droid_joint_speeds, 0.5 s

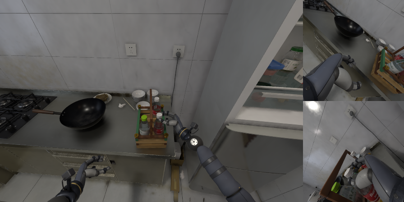R joints 0 25 -10 101 82 -11 32, 580 -175 224, 50 87 0, 87 -50 0, 22, tips 16 28 124, 25 66 125, 6 63 124, -10 43 56, -22 42 50. L joints -23 21 -7 128 19 -43 78, 427 152 133, 38 -77 -51, -81 -54 21, 57, tips 15 -11 125, 24 -82 126, 6 -83 126, -10 -40 66, -22 -39 59. Torso joints 796. Base. Head -13 39. Camera 135 -19 720, 76 -17 -63, -22 -98 0

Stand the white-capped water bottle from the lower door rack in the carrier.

[-0.06, -0.09, 0.07, 0.02, 0.04, -0.08, -0.14, 0.92, 0.000, 0.000, 0.000, 0.000, 0.000, 0.000, 0.000, 0.000, 0.000, 0.000, 0.000, 0.000, 0.000, 0.000, 0.000, 0.01, 0.00, 0.00, 0.00, 0.00, 0.00, 0.00, 0.41, 0.000, 0.000, 0.000, 0.000, 0.000, 0.000, 0.000, 0.000, 0.000, 0.000, 0.000, 0.000, 0.000, 0.000, 0.000, 0.000, 0.000, 0.000, 0.000, 0.00, 0.00]
